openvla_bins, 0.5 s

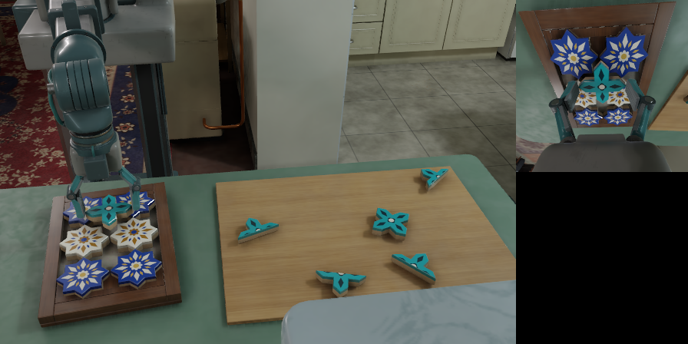R -252 59 898, 0 81 59, 98 -13 18, 77. Camera 637, 0 -81 -59

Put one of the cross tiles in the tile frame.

128 130 130 128 128 128 179
